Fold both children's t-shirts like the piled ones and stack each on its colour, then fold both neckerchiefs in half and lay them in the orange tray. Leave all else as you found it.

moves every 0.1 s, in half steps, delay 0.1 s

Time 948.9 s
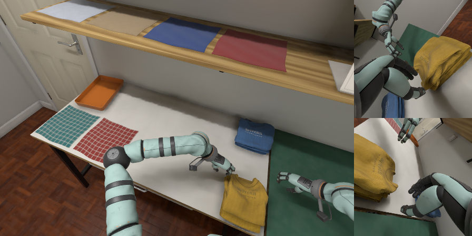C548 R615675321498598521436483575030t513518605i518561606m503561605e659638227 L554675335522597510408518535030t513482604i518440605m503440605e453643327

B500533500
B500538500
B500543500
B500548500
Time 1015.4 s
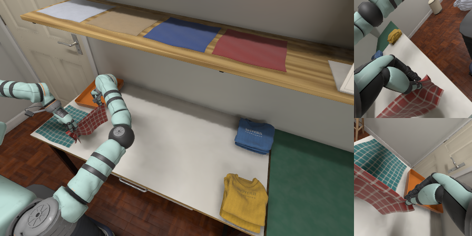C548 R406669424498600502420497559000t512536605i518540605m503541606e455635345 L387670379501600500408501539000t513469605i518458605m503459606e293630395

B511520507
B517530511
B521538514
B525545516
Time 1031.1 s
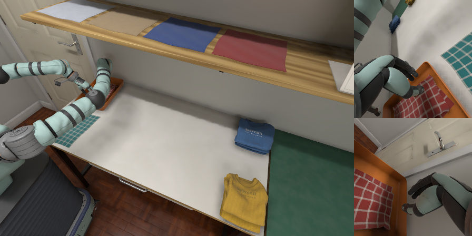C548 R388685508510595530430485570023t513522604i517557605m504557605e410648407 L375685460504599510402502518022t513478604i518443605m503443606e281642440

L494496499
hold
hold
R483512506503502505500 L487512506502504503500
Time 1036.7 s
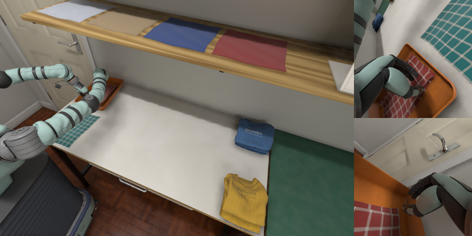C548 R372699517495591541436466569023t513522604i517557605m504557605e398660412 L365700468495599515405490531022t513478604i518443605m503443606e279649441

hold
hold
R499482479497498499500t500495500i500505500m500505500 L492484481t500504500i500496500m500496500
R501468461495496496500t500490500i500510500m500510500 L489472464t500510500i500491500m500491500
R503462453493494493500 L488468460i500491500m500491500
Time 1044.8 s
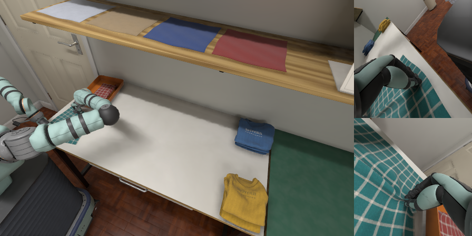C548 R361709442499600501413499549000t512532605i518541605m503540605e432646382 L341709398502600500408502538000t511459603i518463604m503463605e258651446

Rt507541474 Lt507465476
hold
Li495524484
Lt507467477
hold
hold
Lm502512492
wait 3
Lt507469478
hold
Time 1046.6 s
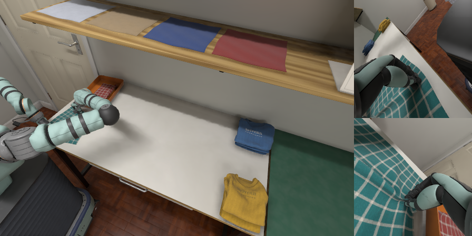C548 R360709442499600502413499549000t512532605i518541605m504540605e432646382 L341709398502600499408502538000t511454602i518461604m504466601e258651446

Lt506471480i496525484m501508496
Li496523485m501509496
Lt501512504i501495501m499493503
Lt501515505i502493501m498490503
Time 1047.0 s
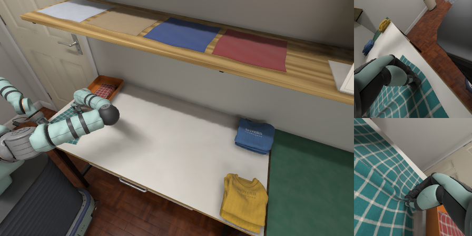C548 R360709442499600502413499549000t512532605i518541605m504540605e432646382 L341709398502600499408502538000t511449600i517465602m504467601e258651446

Lt501506503i501499499m498492502
Lt501496499i500506497m499496501
L499494498t500501501i501503499m499495502
L499484498t499512503i500496502m499493503
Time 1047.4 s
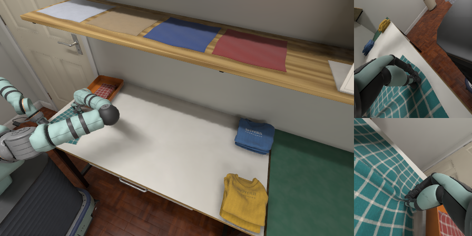C548 R360709442499600502413499549000t512532605i518541605m504540605e432646382 L341709398502600499408502538000t512451601i520463601m503464601e258651446

L497478499t498512504i500495502m499494503
L497484499t498511502
Lt498509503
L499498498i501499500
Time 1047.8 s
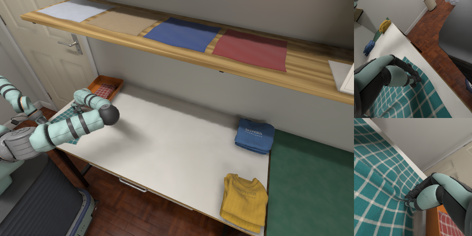C548 R360709442499600502413499549000t512532605i518541605m504540605e432646382 L341706398502600499408502538000t512453602i520460603m503462601e257648446

Lt497507503i501500500m500496502
L499498498t497508503i501502499m499496502
L502496499t496516505i502495502m499489503
L506496498501498502500t496527505i502481504m499481503
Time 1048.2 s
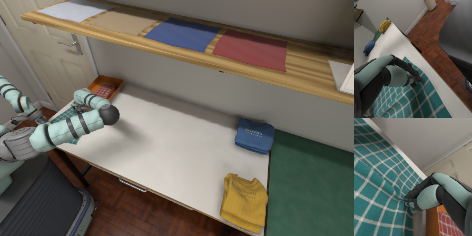C548 R360709442499600502413499549000t512532605i518541605m504540605e432646382 L341706398502600499408502538000t513453602i521461602m503462601e258648446

L508496497499496503500t496535504i501472502m498472503
L506496498500496500500t499526501m500478501
L506496498t501516499i498487499m501486500
L506496498500498500500
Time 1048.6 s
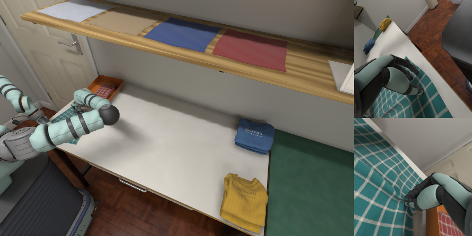C548 R361709442499600502413499549000t512532605i518541605m504540605e432646382 L342705398501600499407501536034t509483607i522437605m502436604e260648446

L506496498501496502500t501504499i498498500m501498500
L506498498501496502500t501501499i498499500
L506498498t501500499
L506496498500498500500
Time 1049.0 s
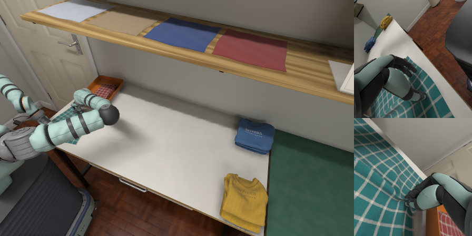C548 R360709442499600502413499549000t512532605i518541605m504540605e432646382 L344705398500600500406500534046t511490605i520432605m503431604e262647445

L506496498500496500500t501500500i499500501
L506496498m500501501
L503496498501498502500t501500500i499500501
hold
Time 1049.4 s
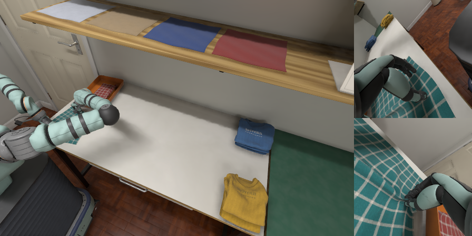C548 R360709442499600502413499549000t512532605i518541605m504540605e432646382 L346705398500600500405500532046t512490605i519431605m503431605e264647445

hold
L497500499
L496508501
L495516503
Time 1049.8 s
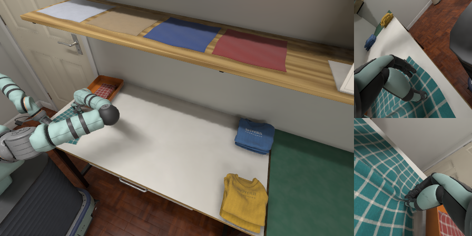C548 R360709442499600502413499549000t512532605i518541605m504540605e432646382 L346705398499600500405499532046t512490605i518431606m503432605e264647445

L497514502
L497506499
L499502498
L499502498
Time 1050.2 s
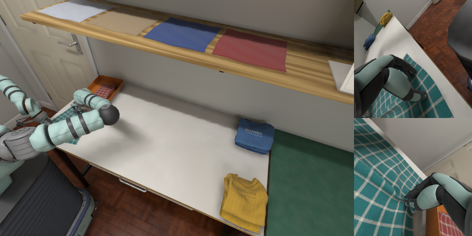C548 R360709442499600502413499549000t512532605i518541605m504540605e432646382 L346708398499600500405499532046t512490605i518431606m503432605e264649445

L497502499
hold
L497502499500500500500
Li499501499
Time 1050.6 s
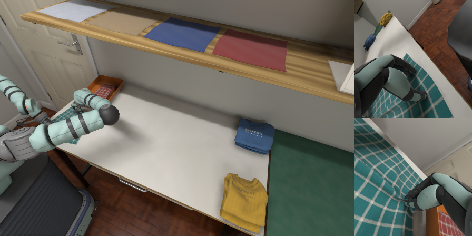C548 R360709442499600502413499549000t512532605i518541605m504540605e432646382 L346708398500600500405500532046t512490605i518431606m503432605e263650445

hold
Lt500495500i500505500m500505500
L499500498501500502500i500505500
Lm500505500
Lt500496500i500505500m500505500
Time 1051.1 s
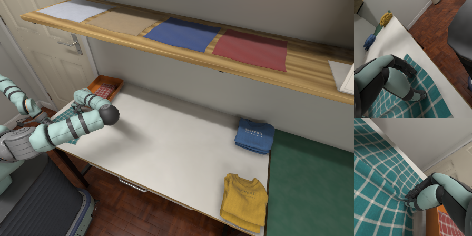C548 R360709442499600502413499549000t512532605i518541605m504540605e432646382 L346708398500600500405500532040t512487605i518435605m503435605e264650445

Lt500495499m500505500
Li500504500m500505500
Lt500495500i500504500m500505500
Li500504500m500505500
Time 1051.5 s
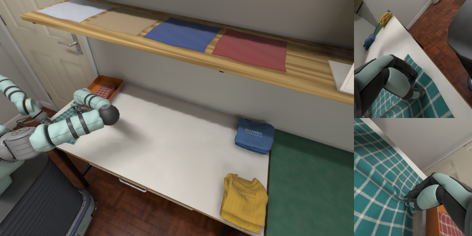C548 R360709442499600502413499549000t512532605i518541605m504540605e432646382 L346709398499600500405499532030t512482604i517440605m503441605e264650445

Lt500497500i500504500m500505500
Lt500496500i500504500m500505500
Lt500495500i500504500m500505500
Li500504500m500505500
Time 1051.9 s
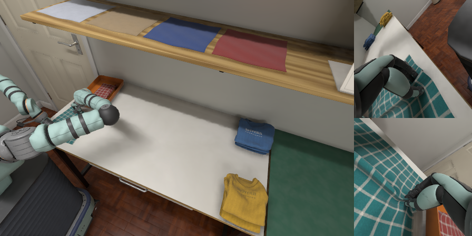C548 R360709442499600502413499549000t512532605i518541605m504540605e432646382 L346709398499600500405499532021t512479604i517445605m503446605e264650445

Lt500495500i500504500m500505500
Lt500495500i500504500m500505500
Lt500495500i500504500m500505500
Lt500495500i500504500m500505500
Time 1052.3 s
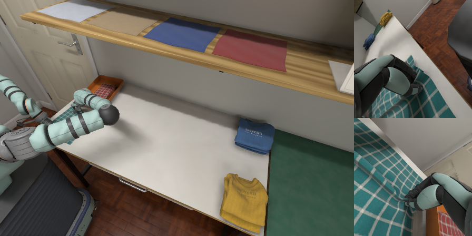C548 R360709442499600502413499549000t512532605i518541605m504540605e432646382 L346709398499600500405499532010t512474605i517450605m503452605e264649445

Lt500495500i500504500m500505500
Lt500495500i500504500m500505500
Lt501494500i500504501m500505500
L497502499t501493500i500504500m500505500
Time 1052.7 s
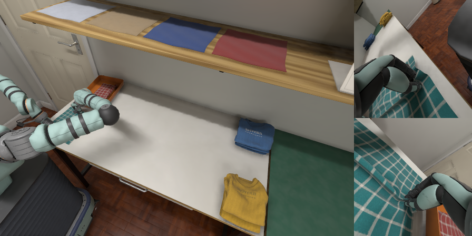C548 R360709442499600502413499549000t512532605i518541605m504540605e432646382 L346708398499600500405499532000t512469605i517455605m503458606e264649445

Rt507540474 Lt501497499i500506499m500501499
Lt501493498i500503499m500503499
Lt502477491i499513495m501509496
Lt505464481i498522488m502514492
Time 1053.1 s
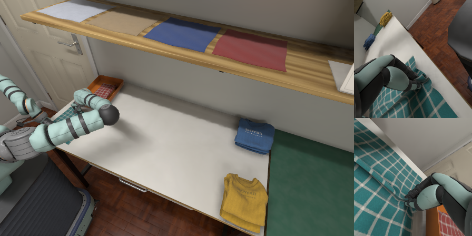C548 R360709442499600502413499549000t512532605i518541605m504540605e432646382 L346708398499600501405499532000t512469606i518457606m503459606e264649445

Lt507456472i497527483m503516490
Lt507456472
Li497526484
hold
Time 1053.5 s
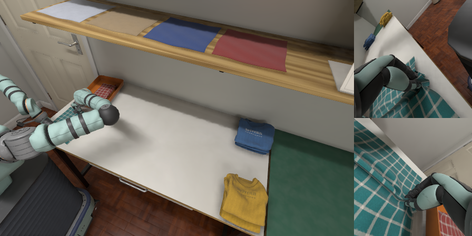C548 R360709442499600502413499549000t512532605i518541605m504540605e432646382 L346708398499600501405499532000t512467605i518458605m503460606e264649445

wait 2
R499494498 L496496498
R499486498 L496488498
R499480498 L496482498
R498478497 L496478498
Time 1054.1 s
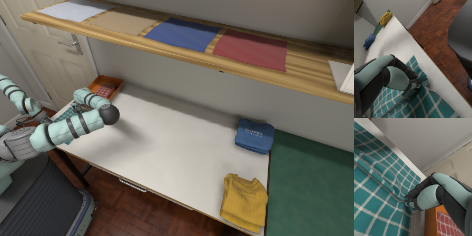C548 R361707442499600501413498549000t512532605i518541605m504540605e433645382 L346707398499600500405499532000t512467605i518458605m503460606e264648445

R498478497 L498478497
R499480498 L498480497
R499482498 L496482498
R497480499 L497480499
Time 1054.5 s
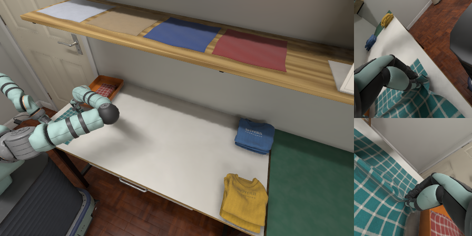C548 R361703442499600502413499549000t512532605i518541605m504540605e433643381 L345702398499600500405499532000t512467605i518458605m503460606e263644445

R498476501 L498476501
R500474500 L500474500
R501474502 L500474500
R501474502 L501474502
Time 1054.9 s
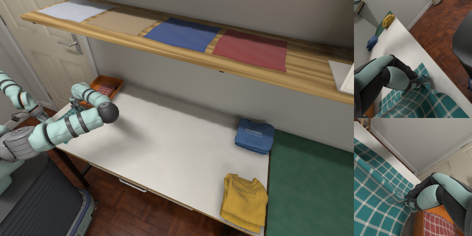C548 R361698442499600502413498549000t512532605i518541605m504540605e433641381 L346697399499600500405499532000t512467605i518458605m503460606e263640445

R501474502 L501474502
R499474503 L501474502
R499472503 L501474502
R501472502 L499474503
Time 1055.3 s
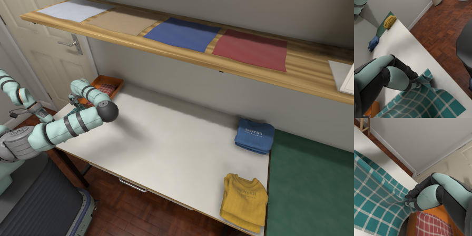C548 R362692443499600502413499549000t512532605i518541605m504540605e433639380 L347692400499600500405499532000t512467605i518458605m503460606e263636445

R501474502 L499474503
R501474502 L500474500
R499474503 L501474502
R501472504 L502474503
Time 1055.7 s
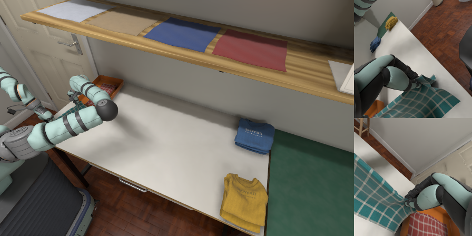C548 R362687444499600502413498549000t512532605i518541605m504540605e433637380 L347687400499600500405499532000t512467605i518458605m503460606e262633444

R503472505 L505474504
R507472507e497486502 L506472506
R510472508 L508472509
R510472508 L508472509
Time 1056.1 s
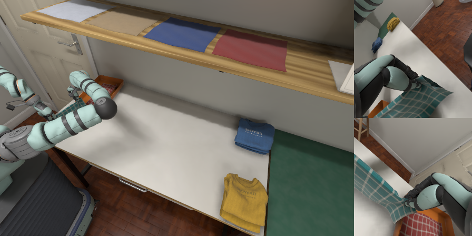C548 R364682446499600502413499549000t512532605i518541605m504540605e432634380 L349682402499600500405499532000t512467605i518458605m503460606e263629443

R508472509 L509472506
R508472509 L510472508
R507472507 L510472508
R508472509 L510472508
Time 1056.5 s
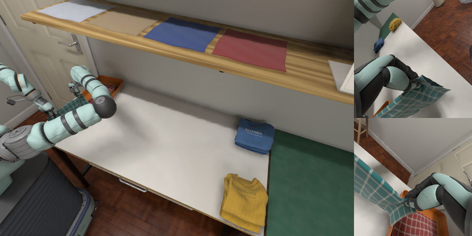C548 R367675448499600502413498549000t512532605i518541605m504540605e432632379 L352675404499600500405499532000t512467605i518458605m503460606e264626443

R508472509 L508474509
R507474507 L507474507
R504482502 L504482502
hold
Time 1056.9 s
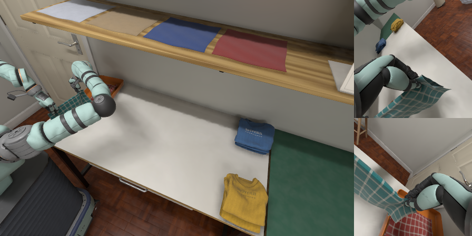C548 R369671450499600501413499549000t512532605i518541605m504540605e432630380 L354671406499600500405499532000t512467605i518458605m503460606e265624442

hold
hold
hold
hold
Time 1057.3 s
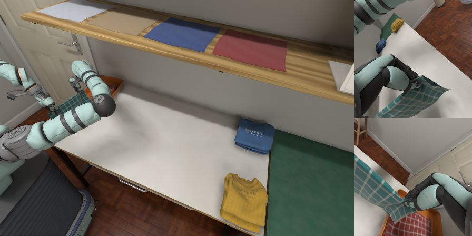C548 R369671450499600502413499549000t512532605i518541605m504540605e432630380 L354671406499600500405499532000t512467605i518458605m503460606e265624442

hold
hold
hold
hold
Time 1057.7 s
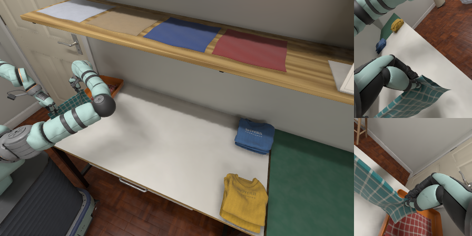C548 R369671450499600502413499549000t512532605i518541605m504540605e432630380 L354671406499600500405499532000t512467605i518458605m503460606e265624442

hold
hold
R504496517503502501500 L505498516
R513496535506504498500 L515498533502498499500
R516498540506506498500 L517498541503496498500
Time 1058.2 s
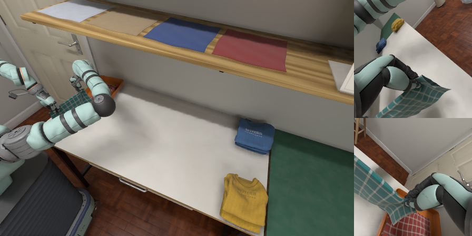C548 R370671452499600503414498550000t512532605i518541605m504540605e431631380 L355671409499600500405499531000t512467605i518458605m503460606e265624442

R515498541506506498500 L516498540502496496500
R514496539508504497500 L515496538502496496500
R515496538508506497500 L515496538504496495500
R515496538506506498500 L515496538
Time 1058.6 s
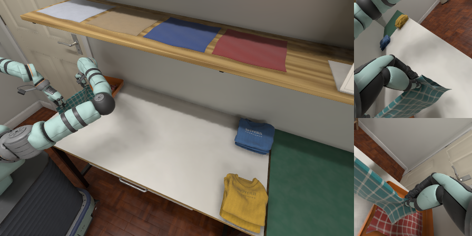C548 R374671463501600508416496554000t512532605i518541605m504540605e429633385 L360671419502600502404501528000t512467605i518458605m503460606e266628443

R515496538506506498500 L518496538502496496500
R514498539506506498500 L518498538502496496500
R514498539508504497500e484500523 L516498540503496498500
R515496538508504497500e484502523 L515496538505496497500
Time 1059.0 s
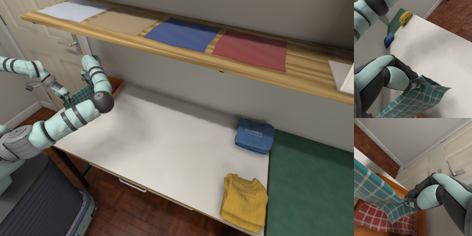C548 R378671471502599512418495557000t512532605i518541605m504540605e427634388 L364671427503600503404502526000t512467605i518458605m503461606e267630443

R515494538506506498500 L515496538504496495500
R514498539506506498500 L515498538502496496500
R514498539508506497500 L516498540502496496500
R515496538508506497500 L518498538502496496500
